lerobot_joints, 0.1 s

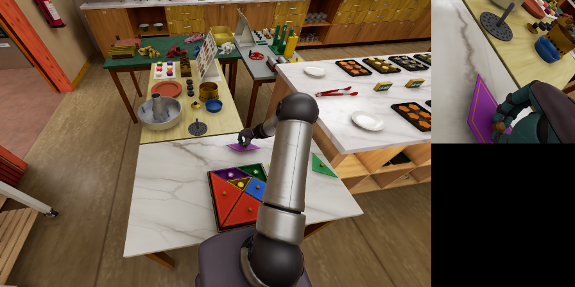R joints 24 62 4 80 -117 -28 72, 641 -122 41, 0 -1 -100, 87 50 0, 9, tips 15 35 124, 24 59 125, 6 59 125, -10 40 62, -21 40 56. Torso joints 724. Base. Camera 20 140 826, 64 -10 -76, -16 -99 0
{"j1.pos": 23.9, "j2.pos": 61.7, "j3.pos": 4.0, "j4.pos": 80.5, "j5.pos": -116.7, "j6.pos": -28.0, "j7.pos": 72.3, "grip.pos": 9, "thumb_x.pos": 15.1, "thumb_y.pos": 35.1, "thumb_z.pos": 124.1, "index_x.pos": 24.0, "index_y.pos": 58.9, "index_z.pos": 125.4, "middle_x.pos": 6.2, "middle_y.pos": 59.4, "middle_z.pos": 125.2, "ring_x.pos": -9.7, "ring_y.pos": 40.3, "ring_z.pos": 61.6, "little_x.pos": -20.7, "little_y.pos": 39.7, "little_z.pos": 55.6, "t1.pos": 723.8, "forward.pos": 0.0, "left.pos": 0.0, "turn_left.pos": 0.0}

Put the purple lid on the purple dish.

{"j1.pos": 22.6, "j2.pos": 56.2, "j3.pos": 2.0, "j4.pos": 82.4, "j5.pos": -119.8, "j6.pos": -30.6, "j7.pos": 77.6, "grip.pos": 0, "thumb_x.pos": 15.9, "thumb_y.pos": 46.1, "thumb_z.pos": 120.5, "index_x.pos": 22.8, "index_y.pos": 53.6, "index_z.pos": 123.5, "middle_x.pos": 6.0, "middle_y.pos": 54.6, "middle_z.pos": 123.2, "ring_x.pos": -9.7, "ring_y.pos": 40.2, "ring_z.pos": 59.6, "little_x.pos": -20.7, "little_y.pos": 39.3, "little_z.pos": 54.3, "t1.pos": 724.1, "forward.pos": -0.1, "left.pos": 0.2, "turn_left.pos": 0.0}
